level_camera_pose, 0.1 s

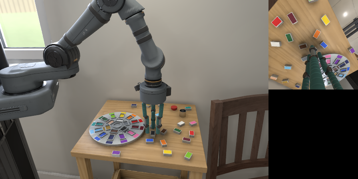R 57 467 645, -1 100 0, -14 0 -99, 33. Base. Camera 500, -2 41 91, 100 4 0
R514617411499600500486500401033 B500500500

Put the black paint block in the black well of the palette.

R514620411499600500486500401020
